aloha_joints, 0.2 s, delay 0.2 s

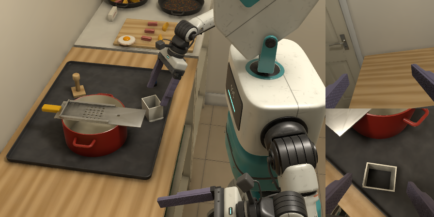R joints 81 105 -83 143 -98 64 20, 342 -339 96, 40 15 -91, 35 -94 0, 112. L joints -10 41 72 144 -95 88 2, 368 408 308, 93 -15 -33, -16 -99 -2, 128. Torso joints 367. Base. Camera 392 948 1054, -4 -78 -62, -100 6 0
[-0.170, 0.722, 1.255, 2.510, -1.663, 1.536, 0.037, 1.00, 1.421, 1.825, -1.442, 2.489, -1.705, 1.118, 0.344, 0.87, 0.367, 0.000, 0.000, 0.000]

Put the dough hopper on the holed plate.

[-0.170, 0.722, 1.256, 2.510, -1.662, 1.536, 0.037, 1.00, 1.314, 1.703, -1.546, 2.422, -1.910, 0.994, 0.445, 0.70, 0.367, 0.000, 0.000, 0.000]
